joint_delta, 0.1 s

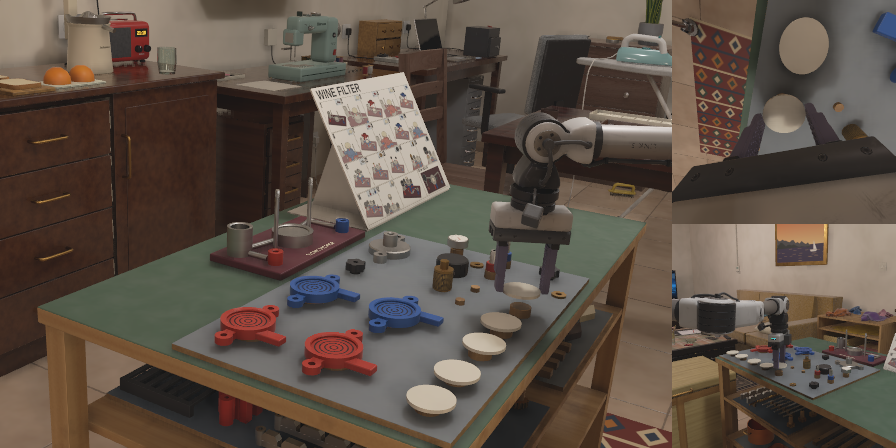R joints 49 85 -92 96 -95 89 -89, 773 -6 58, 0 -1 -100, 69 73 -1, 57. Torso joints 601. Base. Camera 151 978 497, 69 -66 -31, -67 -74 6

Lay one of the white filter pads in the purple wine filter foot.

R500525524503528522501498
